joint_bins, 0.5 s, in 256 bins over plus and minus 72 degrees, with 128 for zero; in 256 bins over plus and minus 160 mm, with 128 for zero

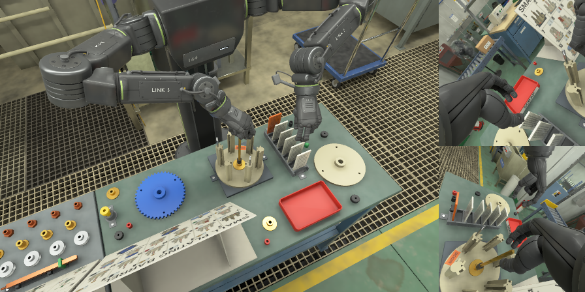R joints 113 42 -116 129 67 -43 51, 429 -47 206, 0 0 -100, 68 74 0, 27, tips 12 19 105, 20 59 106, 5 59 105, -8 33 55, -18 33 50. L joints 106 45 -108 117 65 -57 60, 513 100 215, -1 0 -100, -92 38 1, 29, tips 12 -18 105, 19 -60 105, 5 -60 105, -8 -34 55, -18 -32 50. Torso joints 770. Base. Camera 837 -281 824, -53 21 -82, 44 90 -6

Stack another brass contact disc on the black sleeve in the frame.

139 155 126 132 148 121 102 91 128 128 128 128 128 128 128 128 128 128 128 128 128 128 128 113 94 126 84 126 140 126 93 128 128 128 128 128 128 128 128 128 128 128 128 128 128 128 128 128 128 128
